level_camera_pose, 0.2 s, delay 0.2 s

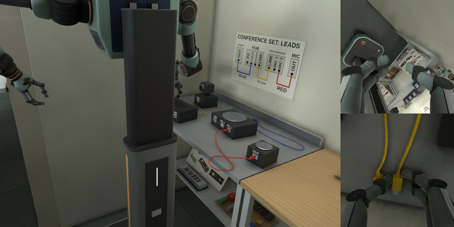R 52 590 1655, 10 99 8, -77 12 -63, 15, tips 0 -17 146, 12 15 146, -12 15 147. L -603 430 1162, 43 81 39, 25 -52 81, 30, tips 0 24 146, 12 -23 147, -12 -23 147. Base. Camera 608, 1 39 92, 100 -3 0
R513648664510599508423512437015t500500500i500500500m500500500 L349608540543581539525448581030t500500500i500500500m500500500 B500500500

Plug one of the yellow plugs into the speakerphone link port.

R514648664502600501422502437014t500501499i500501500m500501500
